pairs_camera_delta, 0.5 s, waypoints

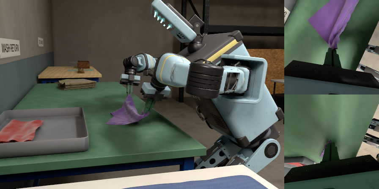R -74 7 1601, -3 95 -30, 97 10 24, 2. L 23 64 1187, -32 82 48, 87 6 48, 3. Base. Camera 339, 1 -99 -17

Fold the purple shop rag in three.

R: position x=+22 y=+18 z=+8 rotation rx=+1.7 ry=+0.3 rz=-2.5 grip=-1 | L: position x=+23 y=+18 z=+9 rotation rx=+0.1 ry=-2.4 rz=-2.8 grip=-1
